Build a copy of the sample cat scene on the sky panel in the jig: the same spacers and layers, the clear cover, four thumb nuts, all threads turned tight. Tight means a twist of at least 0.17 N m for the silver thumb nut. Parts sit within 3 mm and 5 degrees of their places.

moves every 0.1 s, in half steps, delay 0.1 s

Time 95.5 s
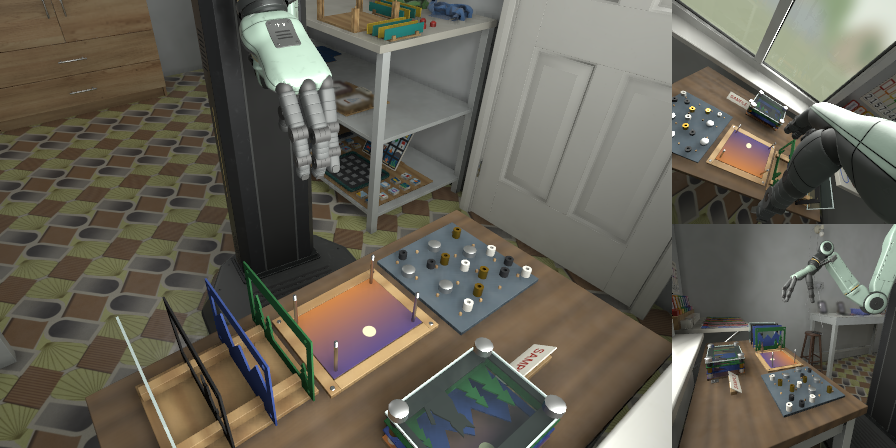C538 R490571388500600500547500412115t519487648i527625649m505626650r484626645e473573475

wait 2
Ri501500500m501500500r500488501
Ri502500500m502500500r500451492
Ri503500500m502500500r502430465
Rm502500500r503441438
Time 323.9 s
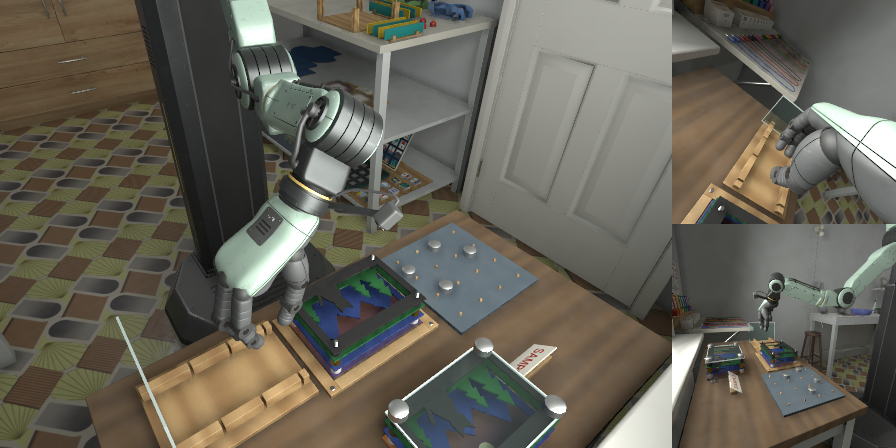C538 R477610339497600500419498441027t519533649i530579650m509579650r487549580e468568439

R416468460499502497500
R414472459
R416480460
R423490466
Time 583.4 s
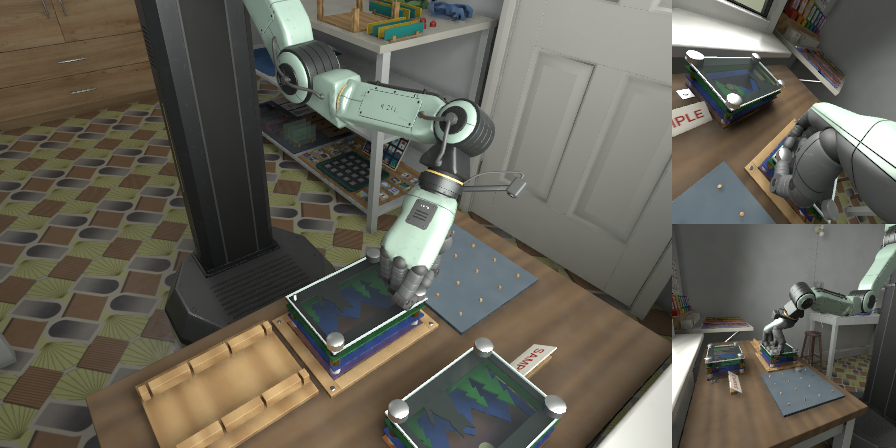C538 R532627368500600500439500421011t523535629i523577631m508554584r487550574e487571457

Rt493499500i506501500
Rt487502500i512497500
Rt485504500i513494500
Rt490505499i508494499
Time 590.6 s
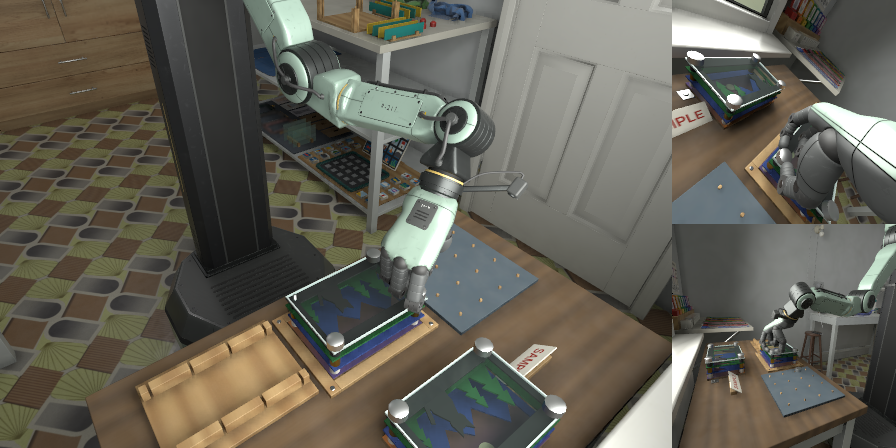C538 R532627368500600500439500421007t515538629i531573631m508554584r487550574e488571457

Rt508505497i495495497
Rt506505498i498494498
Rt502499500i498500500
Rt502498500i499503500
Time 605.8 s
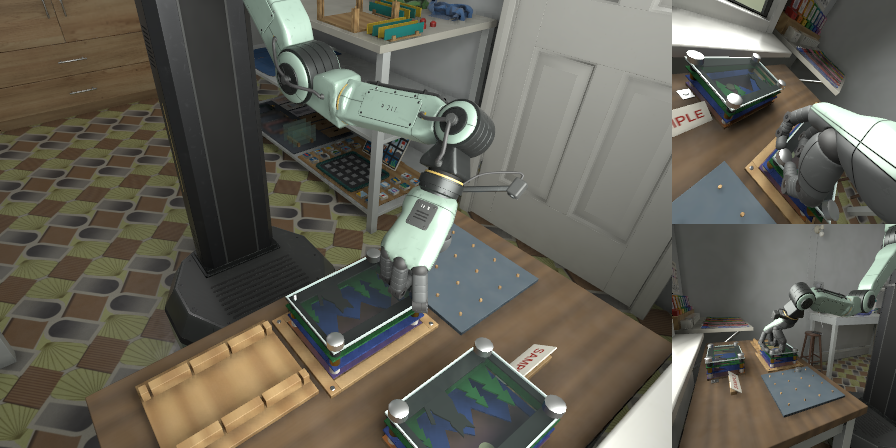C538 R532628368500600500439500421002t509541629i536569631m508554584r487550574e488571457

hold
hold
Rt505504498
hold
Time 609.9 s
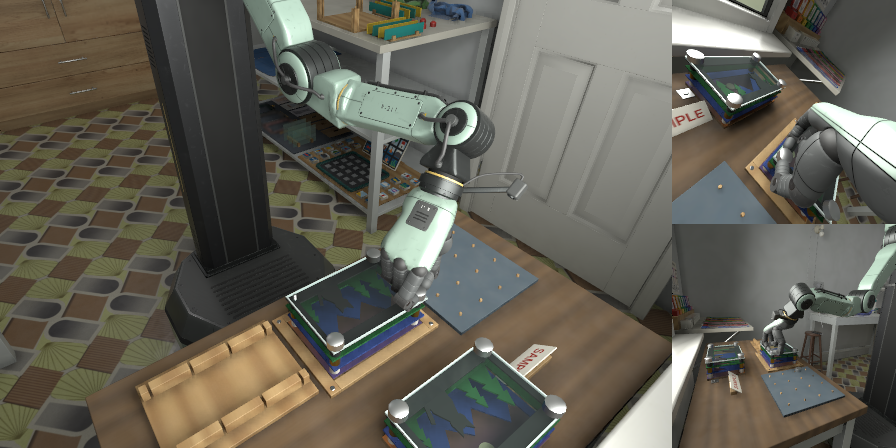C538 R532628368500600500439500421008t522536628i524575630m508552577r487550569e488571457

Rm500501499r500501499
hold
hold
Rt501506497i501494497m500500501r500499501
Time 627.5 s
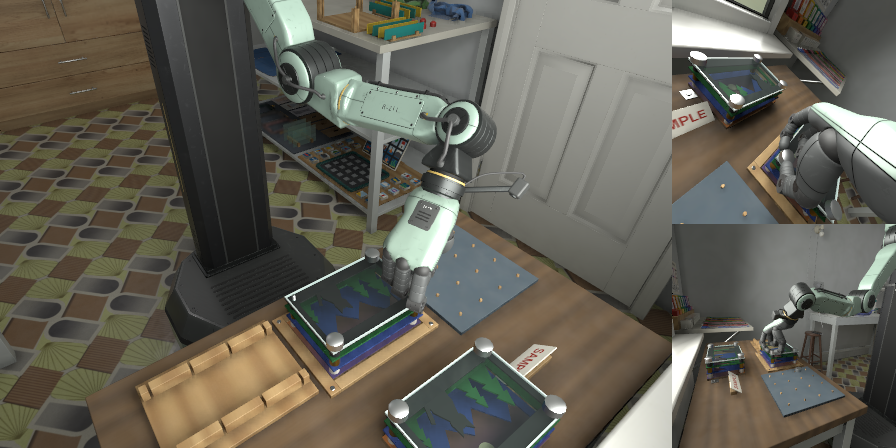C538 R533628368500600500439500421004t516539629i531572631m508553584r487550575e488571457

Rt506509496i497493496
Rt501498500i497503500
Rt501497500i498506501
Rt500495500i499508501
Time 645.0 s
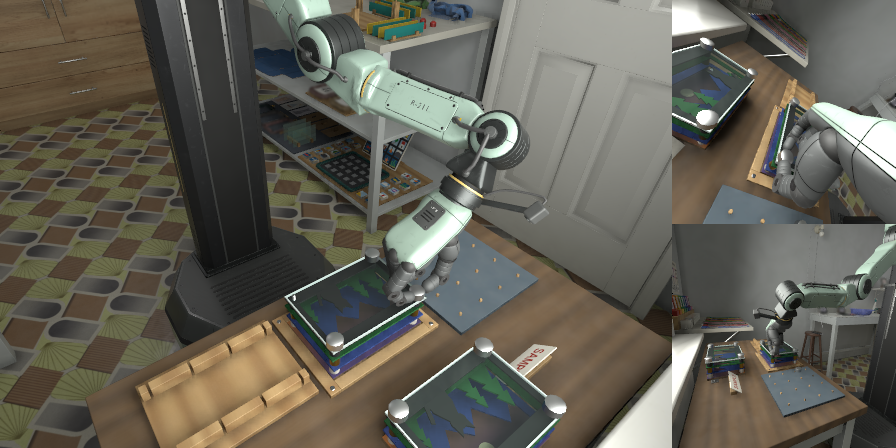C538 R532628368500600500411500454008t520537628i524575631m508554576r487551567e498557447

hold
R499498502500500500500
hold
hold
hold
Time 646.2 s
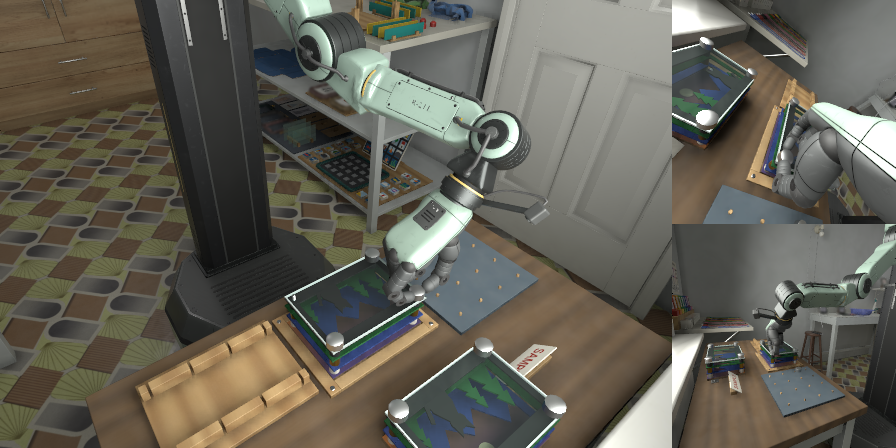C538 R532628368500600500411500454008t520537628i524575631m508554576r487551567e498557447

Rt500499500i500501500
R499502504
Rt500499500i500501500
Rt500499500i500501500
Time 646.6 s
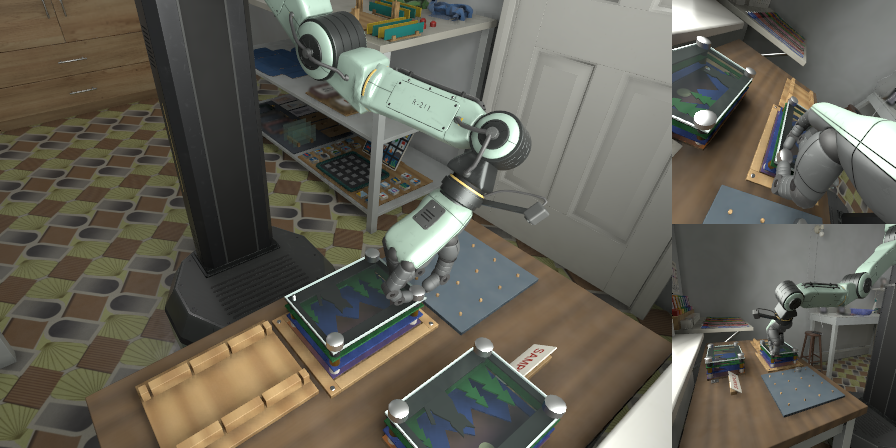C538 R532628368500600500411500455010t520536628i523577631m508554576r487551567e498556447

Rt500495500i500504499
Rt501493501i499507499m500499506r500498505
Rt501495500i499505499m500498509r500497507
Rt502499500i500502500m500498509r500497508
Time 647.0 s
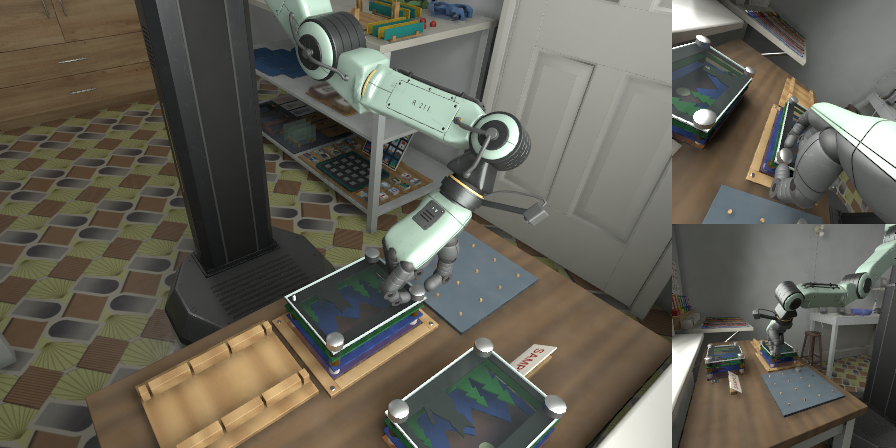C538 R532628368500600500410500455018t521530629i523582630m508553579r487550570e498556447

Ri500499500m500500507r500499507
Rm500501505r500500505
hold
Rr500500502
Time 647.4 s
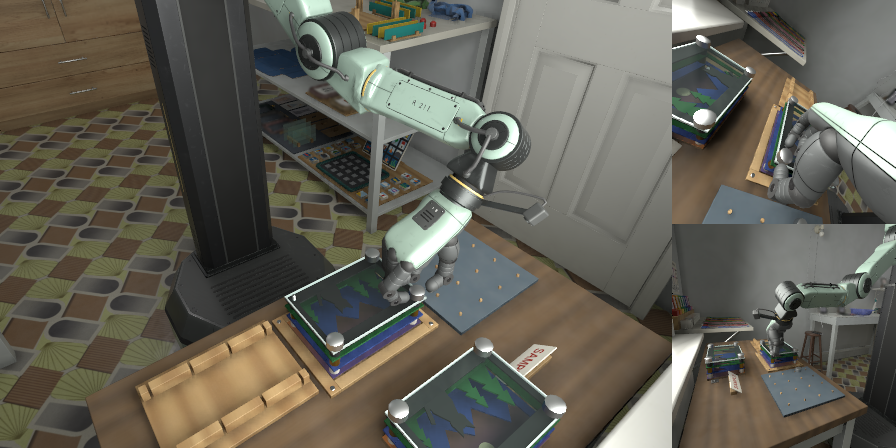C538 R532628368500600500410500455018t522530628i523582630m508553588r487548578e498556447

R500494500
R500482500
R499472502500496500500
R501468504500486500500
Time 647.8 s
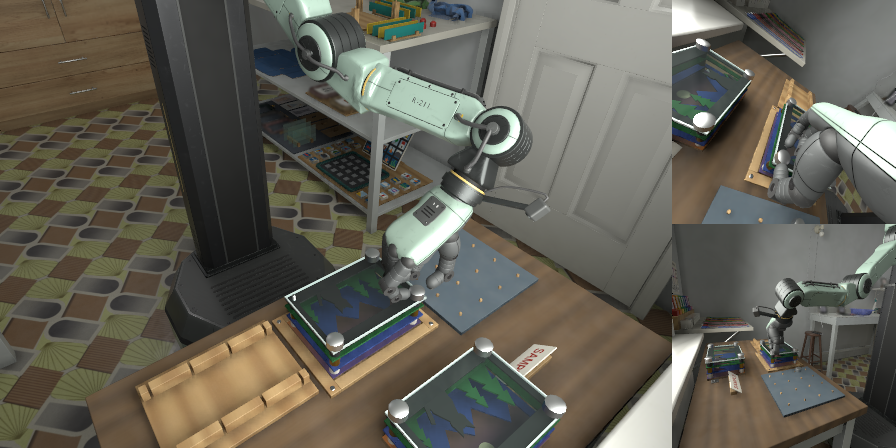C538 R532625368500600500411500455018t522530628i523582630m508553589r487548580e498557447

R499470508502472501500
R501478511502458501500
R501486515500450500500
R503492518498446499500
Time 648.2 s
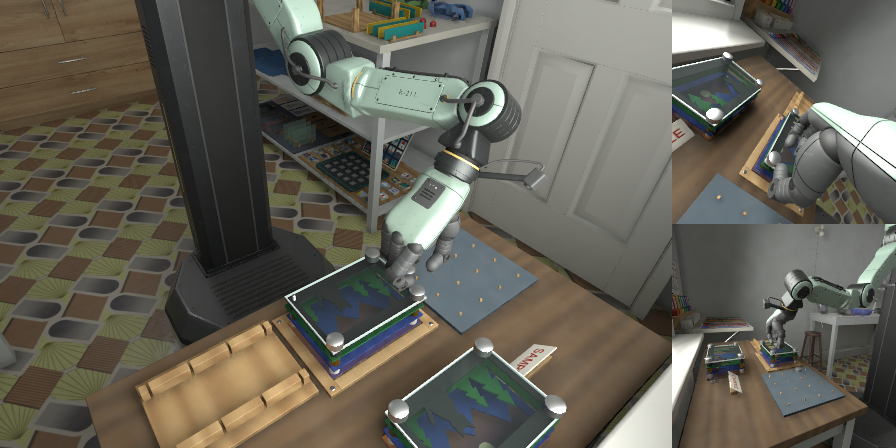C538 R532620370500600501425500434018t522530628i523582630m508553589r487548580e493565453

R502498520500446500500
R501502521500444500500
R501502521500444500500
R501504521500444500500
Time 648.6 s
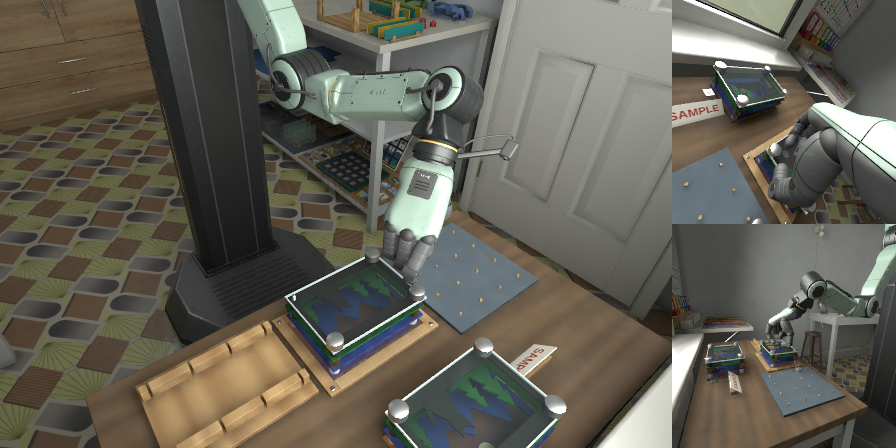C538 R533619375500600500459500409018t522530628i523582630m508553589r487548580e483577463

R501506521501444498500
R501510521501446498500
R501510521501446498500
R501512521501444498500
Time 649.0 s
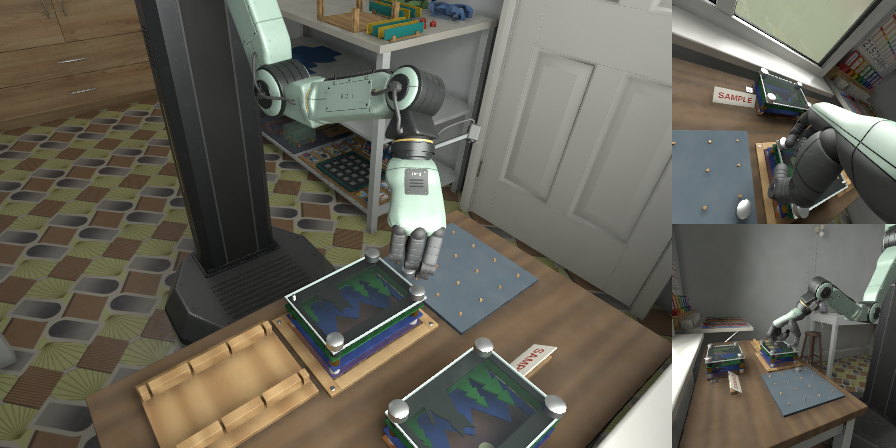C538 R533620380499600500500500400018t522530628i523582630m508553589r487548580e474584470

R501512521501444498500
R501514521501446498500
R501516521500446500500
R503516522500444500500
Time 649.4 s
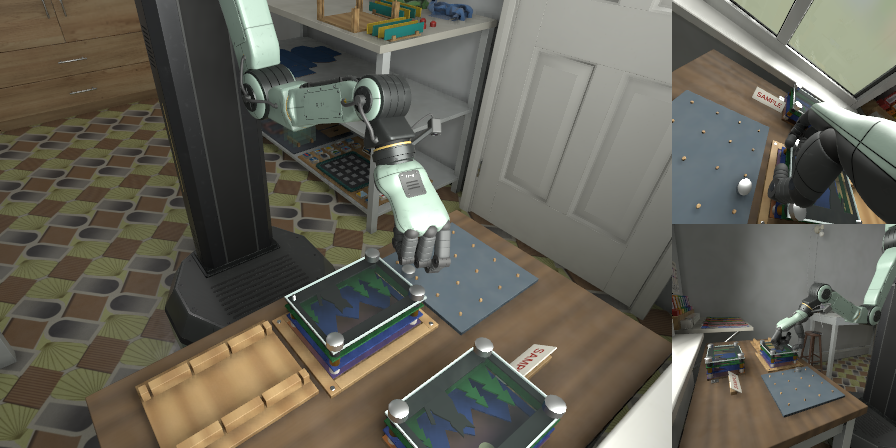C538 R534623384499600500542500409018t522530628i523582630m508553589r487548580e466588474

R501518521501444498500
R501520521503446499500
R501522521503446499500
R502522520503444499500
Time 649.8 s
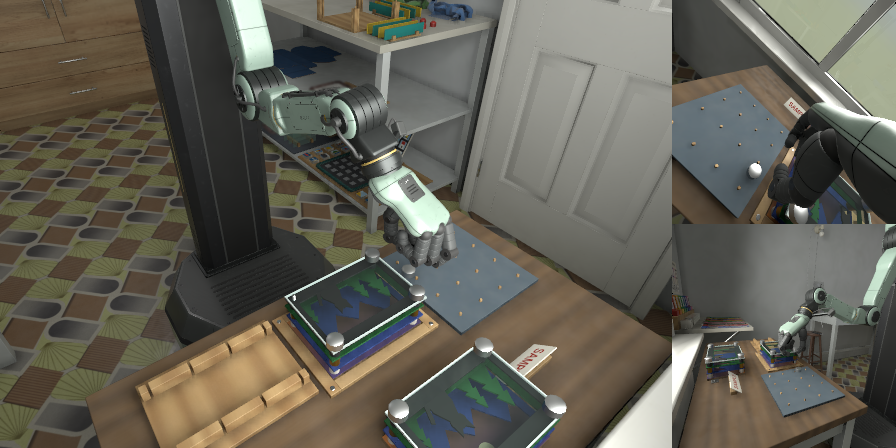C538 R534627389499600500576501435018t522530628i523582630m508553589r487548580e462589475

R502522520503444499500
R501522517501448498500
R500524513501452498500
R501522511502460501500
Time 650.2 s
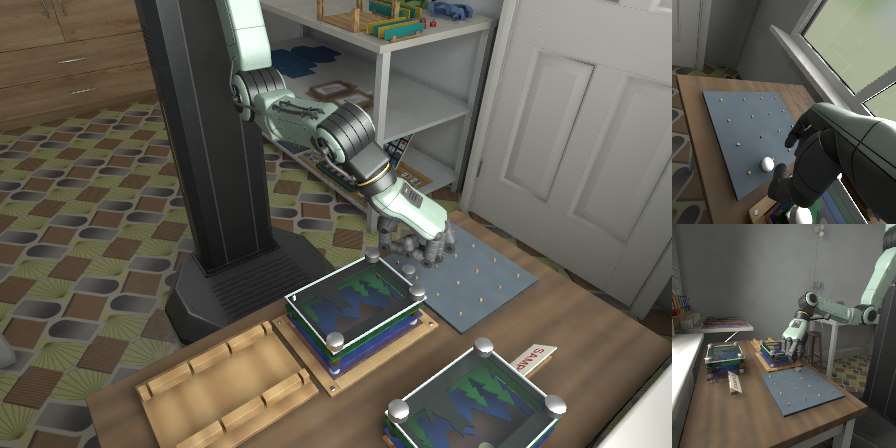C538 R535632393500600499596500471018t522530628i523582630m508553589r487548580e461588472

R501516509502470501500
R501510504502480501500
R499506502502490501500
R499502502500496500500
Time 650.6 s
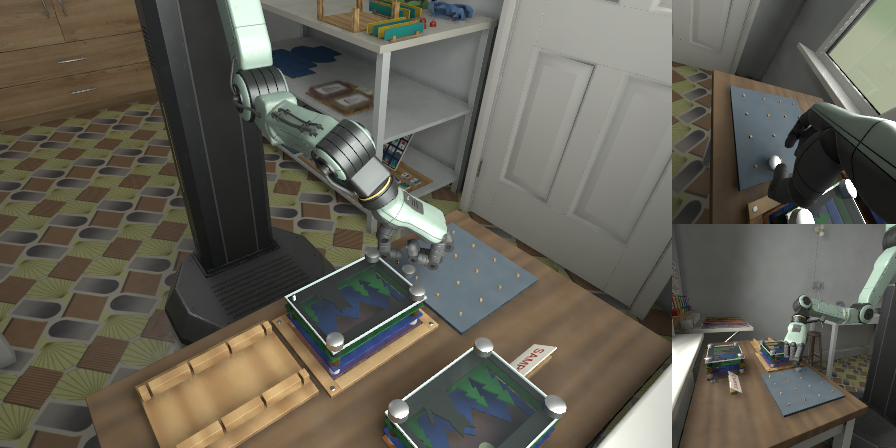C538 R535635395500600500600500492018t522530628i523582630m508553589r487548580e463586467

R500500500
hold
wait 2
R499508502
R497516501
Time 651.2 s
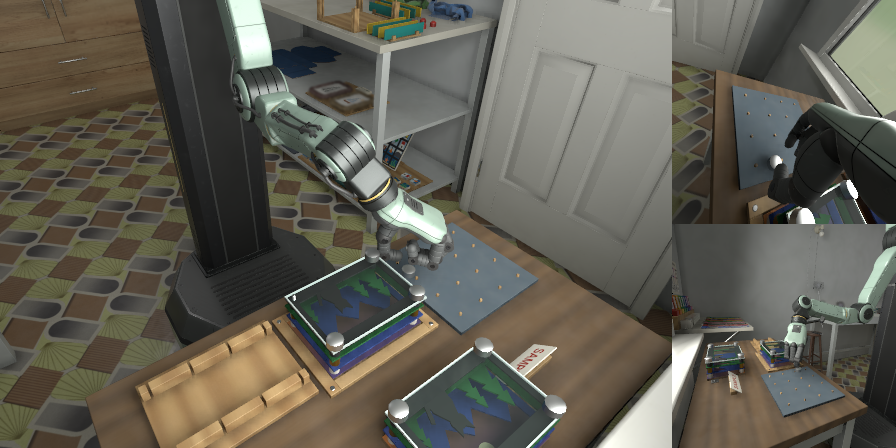C538 R535635395500600500600500493018t522530628i523582630m508553589r487548580e463586467

R497526501
R497532501
R497528501
R498520499
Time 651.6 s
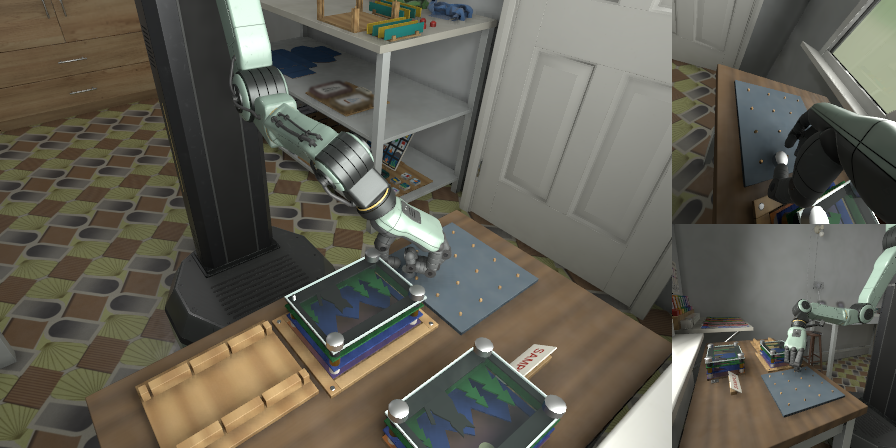C538 R534641395500600500600500493018t522530628i523582630m508553589r487548580e462586467

R500510500
hold
hold
R500500500t500501500i500498500
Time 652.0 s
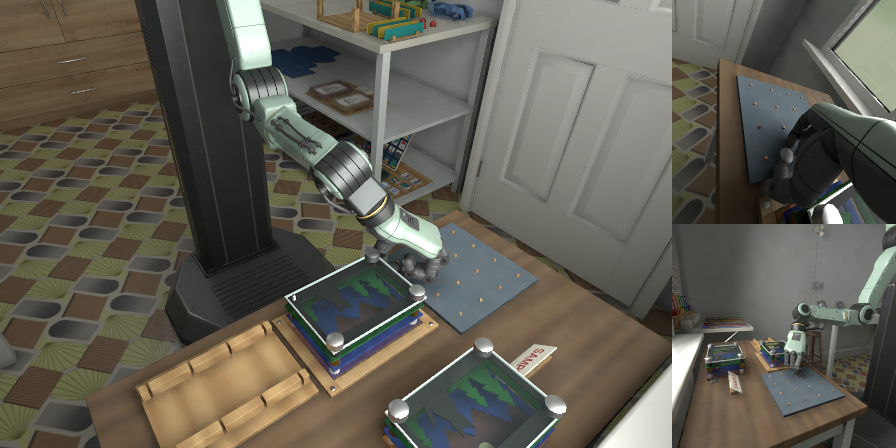C538 R534643395500600500600500493018t522530628i523582630m508553589r487548580e462586468

Rt500505500i501495500
hold
Ri501495500
Rt500502500i500495500
Rt500500501i499500500
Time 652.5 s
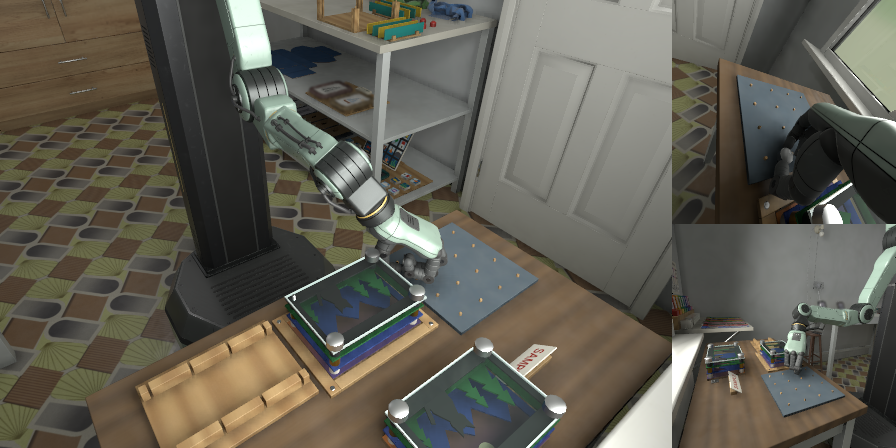C538 R534644395500600500600500493011t522535629i524577630m508553589r487548580e462586468

Rt500499499i500499499r500500499
Rt501502498i501497498m500500497r500500497
Rt501505497i501494497m500500496r500500496
Ri501495498r500500496
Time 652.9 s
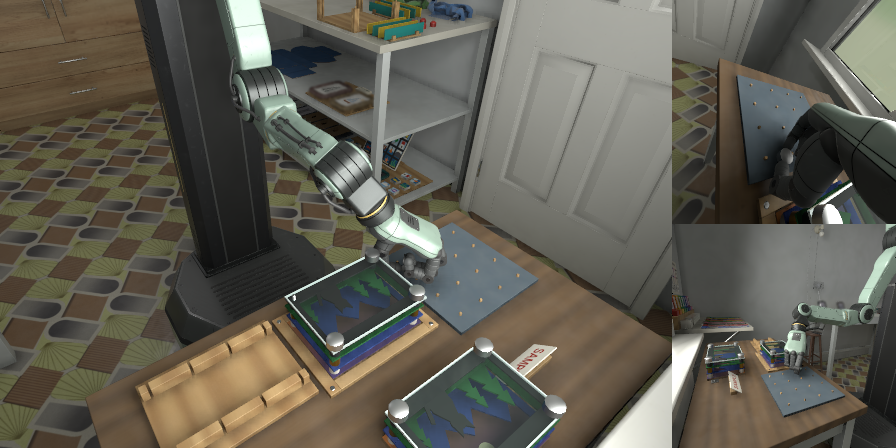C538 R534644395500600500600500493010t523535628i524575630m508553587r487548578e462586468

Rt500505499i501494499m500500496r500500496
Ri501494498m500500496r500500497
Rt500505499i501493498m500500496r500500497
Rt500506498m500500496r500501497
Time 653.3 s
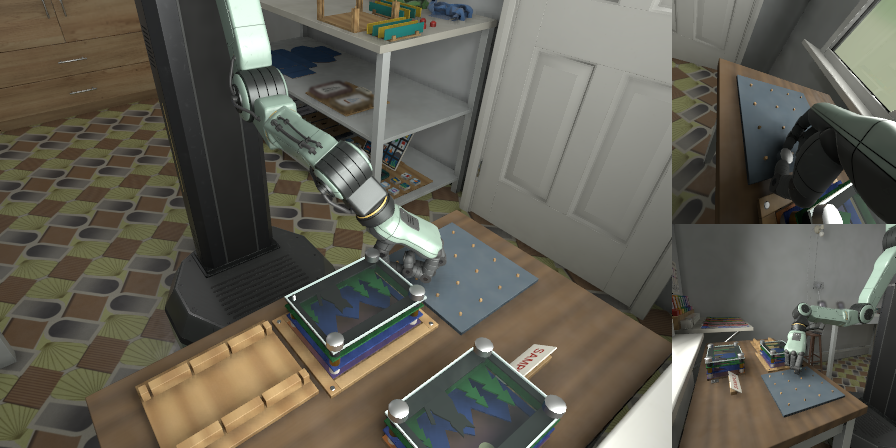C538 R534644395500600500600500493009t523536628i524575630m508553582r487548573e462586468

hold
Rm500500497r500501497
R500498500m500501497
R500488500
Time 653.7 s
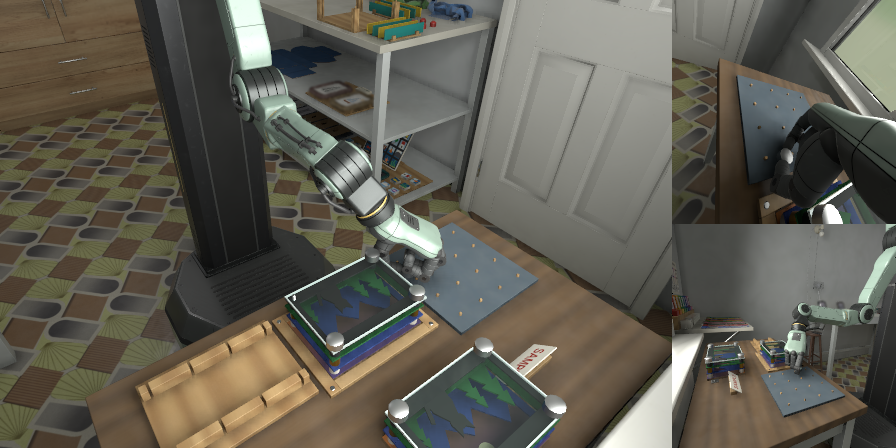C538 R534643395500600500600500493009t522536628i524575631m508553578r487549570e462586468

R501474503m500501498r500502499
R504448508500498500500
R504426512500496500500
R490414505502494501500
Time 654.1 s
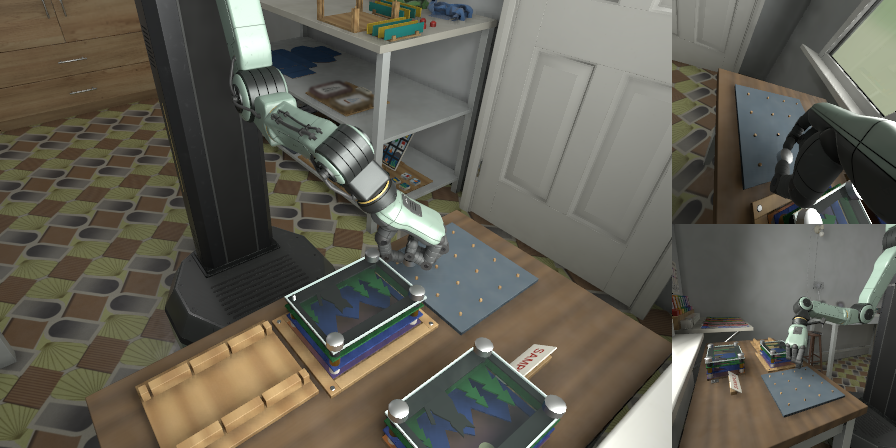C538 R535635396500600499600500494009t522536628i524575631m508554576r487551568e462586468

R473412491502494501500
R449432471502492501500
R429456454502490501500
R419480444502490501500
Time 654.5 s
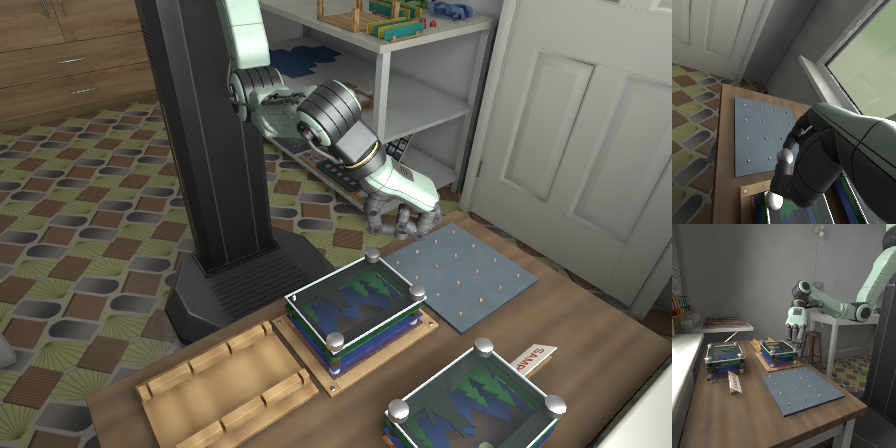C538 R527619393500600500600500499009t522536628i524575631m508554576r487551568e462585464

R417496439502492501500
R414508440502492501500
R417512439500492500500
R419516440499494502500
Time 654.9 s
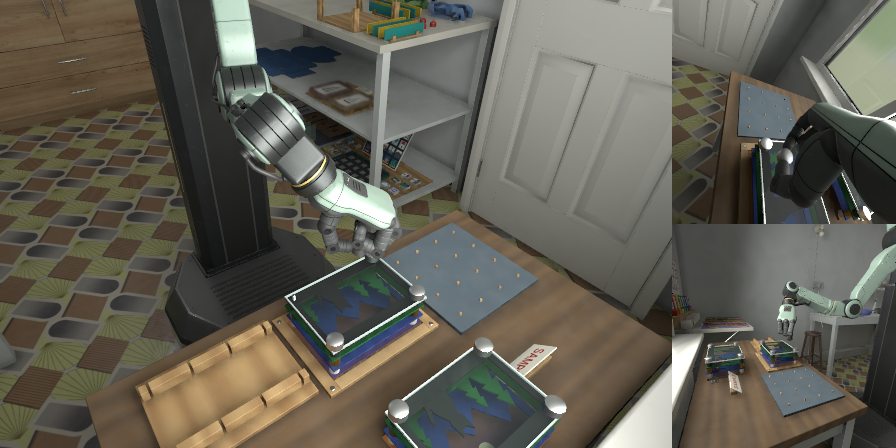C538 R508618380500600501600500506009t522536628i524575631m508554576r487551568e457581455

R420518442499494502500
R425516446499494502500
R433512453499494502500
R452508467
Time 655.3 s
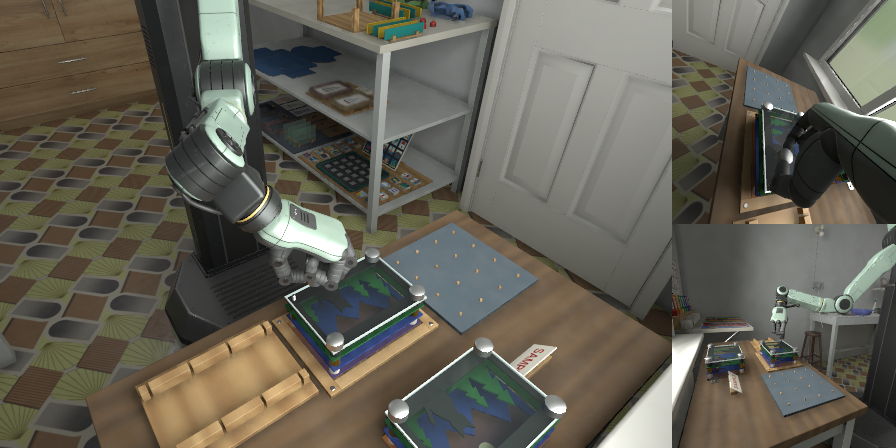C538 R491622367500600501599500511009t522536628i524575631m508554576r487551568e451575444

R471504480499498502500
R486500491
hold
R502500501498500499500
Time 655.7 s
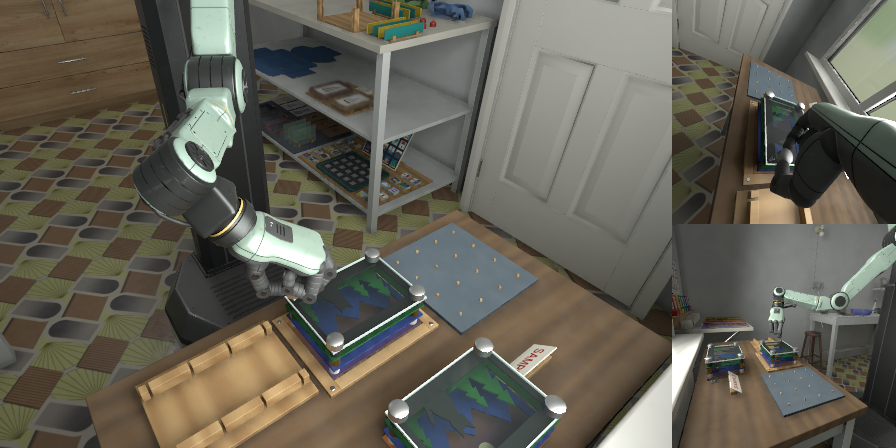C538 R485623363500600501599500513009t522536628i524575631m508554576r487551568e448572439

hold
R500500500
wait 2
R498504508
R496510513
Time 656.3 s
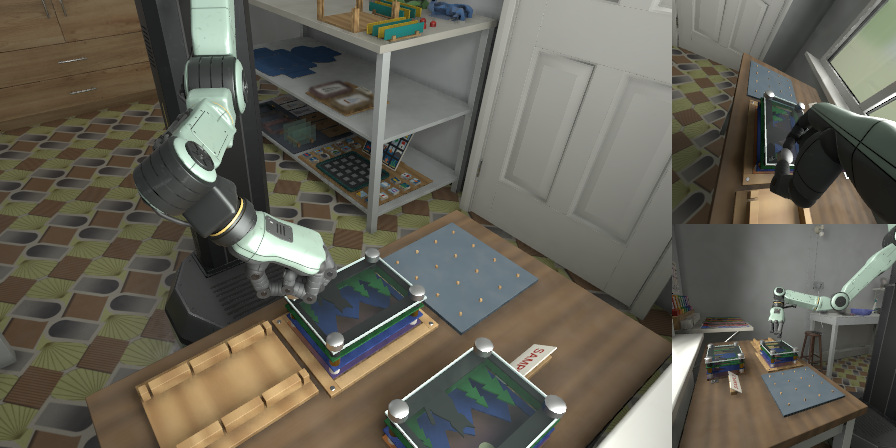C538 R485623363500600500599500513009t522536628i524575631m508554576r487551568e448572440

R498514514
R499514510
R499512504
R500510500
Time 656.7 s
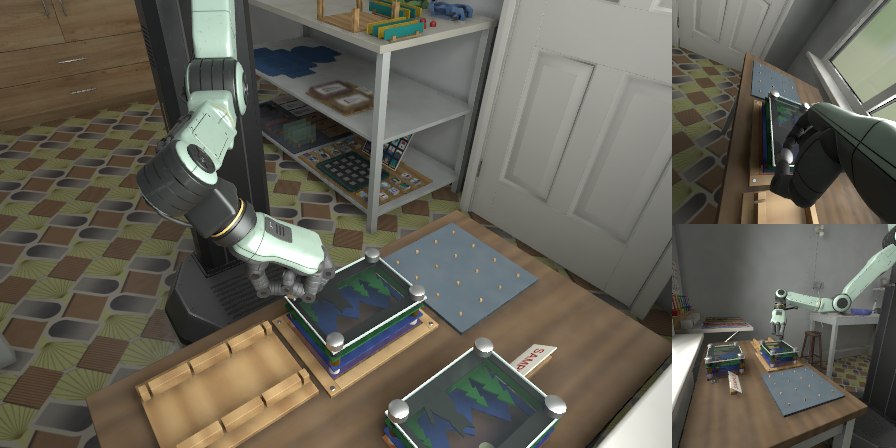C538 R485626366500600500599500513009t522536628i524575631m508554576r487551568e448574442

R500506500
hold
hold
hold
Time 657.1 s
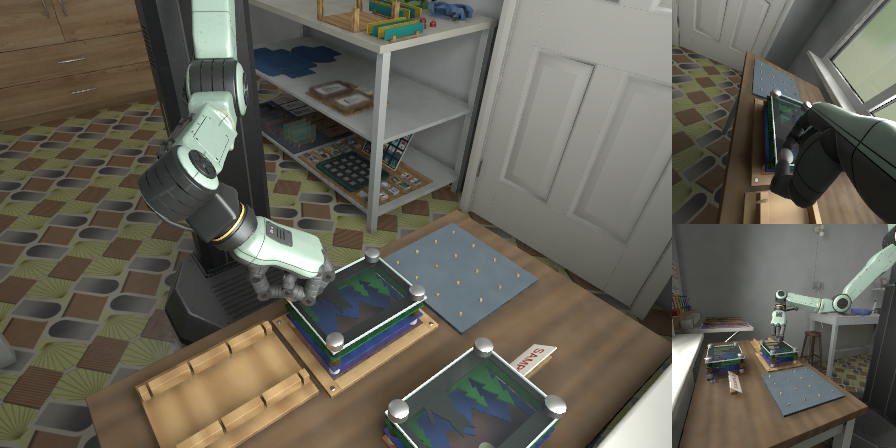C538 R485627366500600500599500513009t522536628i524575631m508554576r487551568e448574443

hold
R500500500500504500500
R500500500500510500500
R498498499500520500500
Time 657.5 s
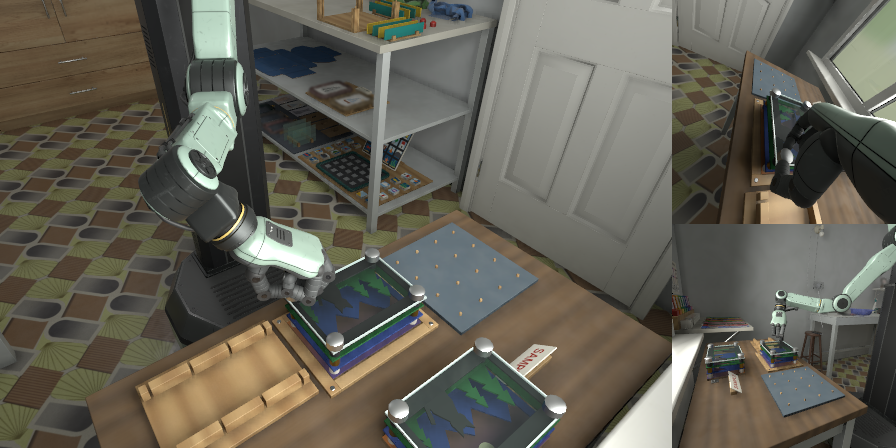C538 R485627366500600500599500512009t522536628i524575631m508554576r487551568e448574443

R497498501500530500500
R499498502500540500500
R499498502500548500500
R499500502500556500500
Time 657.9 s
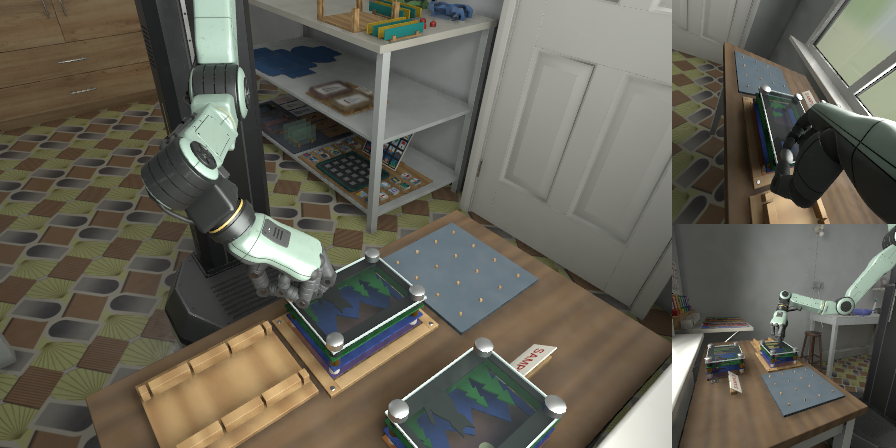C538 R484627366500600500599500489009t522536628i524575631m508554576r487551568e447579449

R499500502499564502500
R499500502497566501500
R499500502498566499500
R499500502500566500500
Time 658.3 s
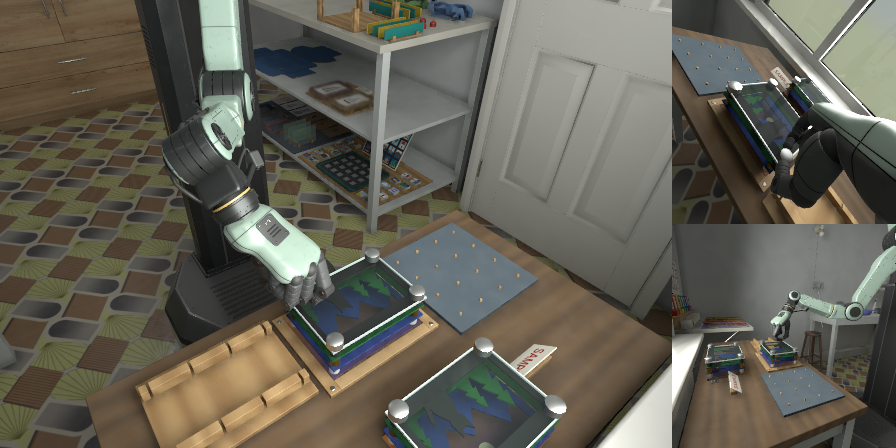C538 R484627366500600500584501446009t522536629i524575631m508554576r487551568e447586462

R499500502499566502500
R499500502499564502500
R501498503497562501500
R501500503497562501500
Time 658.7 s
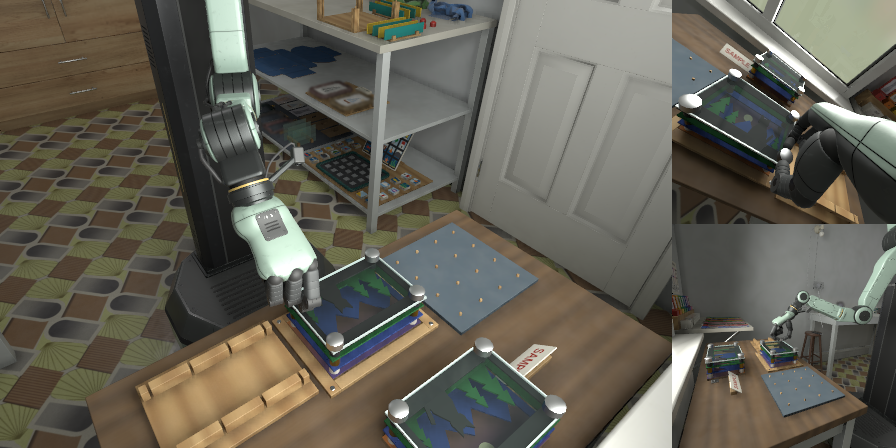C538 R484627366500600501548501412009t522536629i524575631m508554576r487551568e449589472

R502500501500564500500
R502498501500564500500
R502498501499562502500
R502498501499562502500
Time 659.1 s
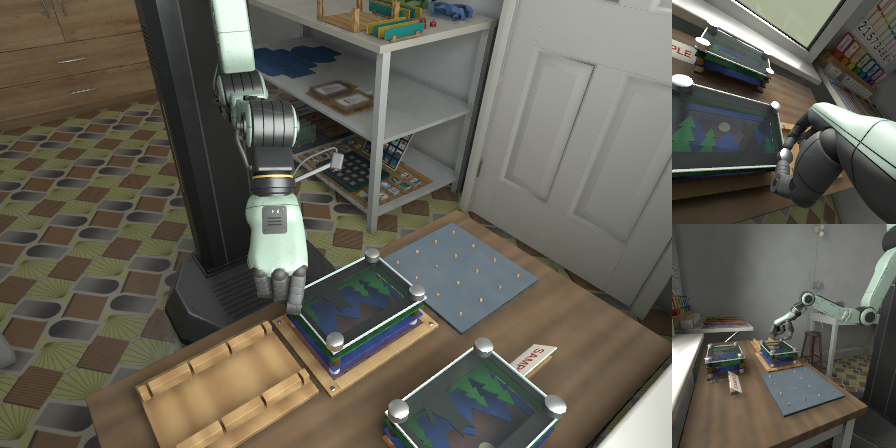C538 R484627366501600500501500400009t522536629i524575631m508554576r487551568e452590475

R502498501501564503500
R502498501501562503500
R502498501499556502500
R502498501499548502500
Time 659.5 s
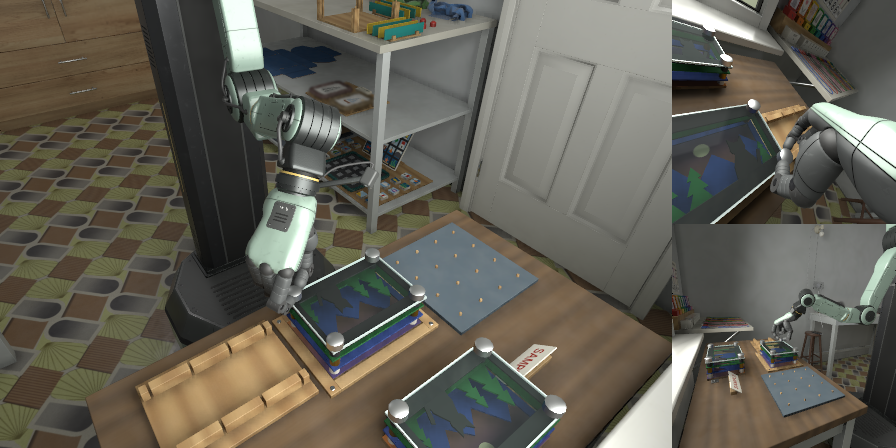C538 R484627366500600500455500411009t522536629i524575631m508554576r487551568e458588471

R502498501502538501500
R502498501502526501500
R501498498502516501500
R501498498502508501500t502505498i501492496r500501499
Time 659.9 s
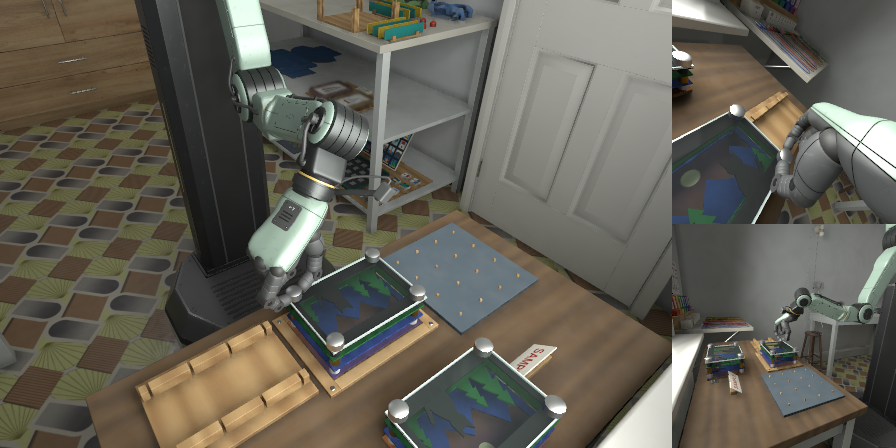C538 R484627367500600500431500428009t522536629i524575631m508554576r487551568e462586467

hold
hold
hold
Rt500504499i500497499m500500501r500500501
